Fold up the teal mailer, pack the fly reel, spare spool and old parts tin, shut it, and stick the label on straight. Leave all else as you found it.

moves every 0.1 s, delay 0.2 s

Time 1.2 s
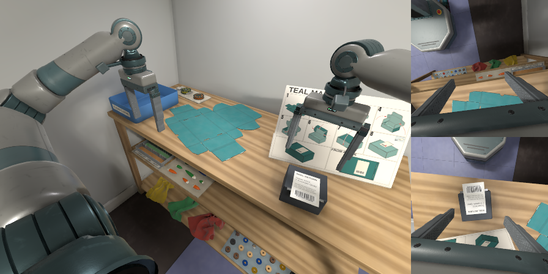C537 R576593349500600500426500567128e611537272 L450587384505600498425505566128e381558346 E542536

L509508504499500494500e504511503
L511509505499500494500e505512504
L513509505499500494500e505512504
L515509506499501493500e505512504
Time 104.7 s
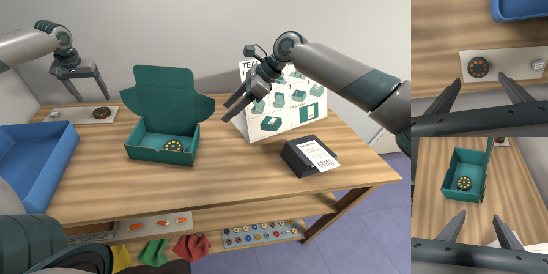C545 R516599378445583509515500599070e605556302 L384611416496597523401500484097e363546318 E524544

hold
L501513498
L501527499
L501539499
L502543499
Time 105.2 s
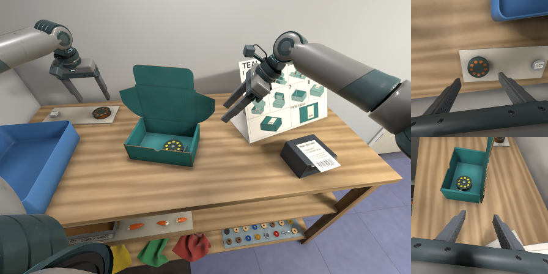C545 R516600378445583509515500599070e605557302 L384612416496597523401500484097e363547318 E524544

L502539499
L502533498
L501523498
L501514498
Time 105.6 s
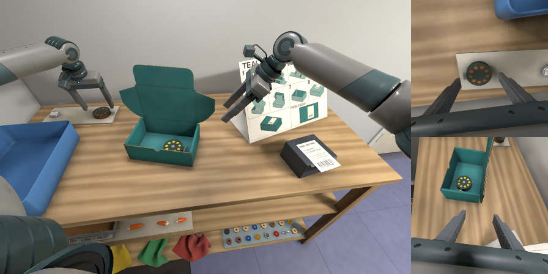C545 R516600378445583509515500599070e605556302 L384625416496597523401500484097e363549319 E524544

hold
hold
hold
L501500498500500500493
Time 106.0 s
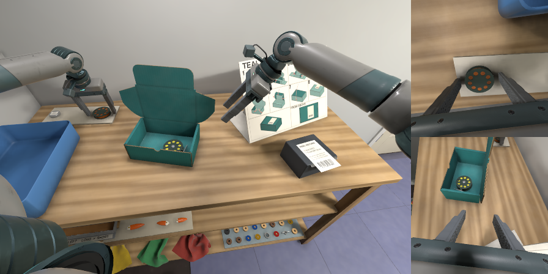C545 R516600378445583509515500599070e605556302 L384630417496597523401500484097e363550319 E524544

hold
L501500498500500500493
hold
L501499498500500500493
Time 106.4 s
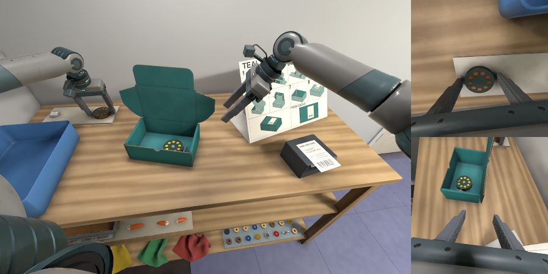C545 R516600378445583509515500599070e605556302 L384630417496597523401500484090e363550319 E524544

hold
L501499498500500500493
hold
L501500498500500500493
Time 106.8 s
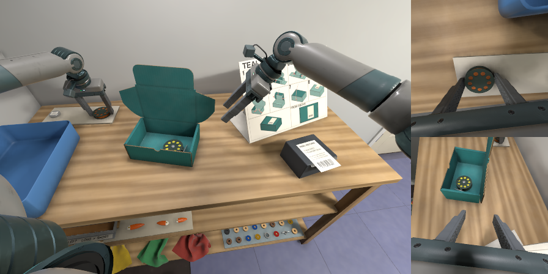C545 R516600378445583509515500599070e605556302 L384630417496597523401500484076e363550319 E524544

hold
L501499498
L501492498
L501484498
L501469498
L501460497
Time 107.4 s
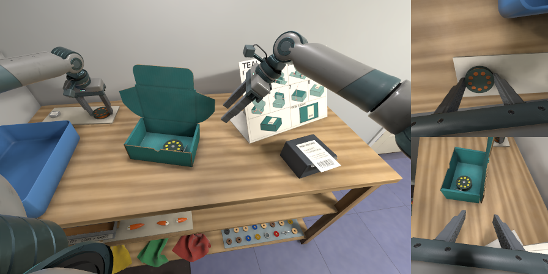C545 R516600378445583509515500599070e605556302 L384630416496597523401500484071e363550319 E524544

L502465497
L501478497
hold
hold
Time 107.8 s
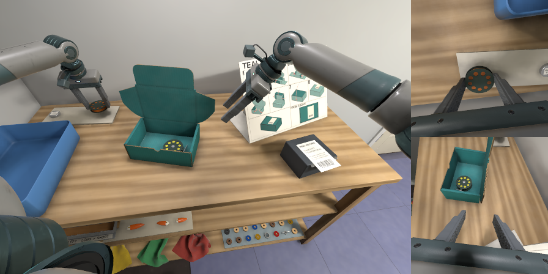C545 R516600378445583509515500599070e605557302 L384619416496597523401500484071e363548318 E524544

hold
hold
hold
L512494477500501500500
L523489455
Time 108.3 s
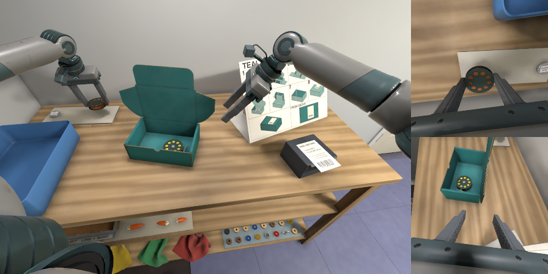C545 R516600378445583509515500599070e605556302 L384617416496597523401500484071e363548318 E524544

L532485435
L535483427
L536483425499501499500
L536483425498502499500
